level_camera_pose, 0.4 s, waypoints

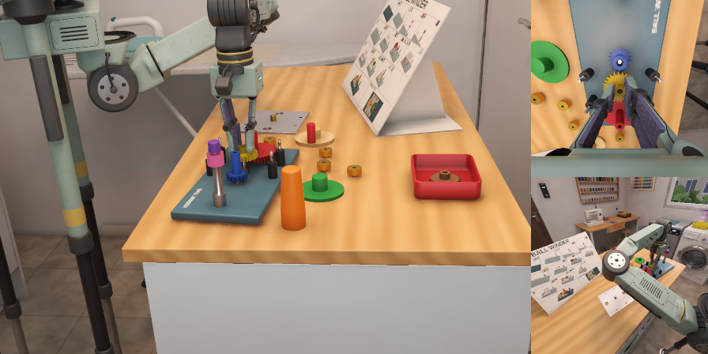R -68 394 1084, 0 100 0, -96 0 27, 15. Base. Camera 473, -3 40 92, 100 6 0
R483599521500600500404500527015 B500500500

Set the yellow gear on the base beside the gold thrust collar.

R483599521500600500404500527009
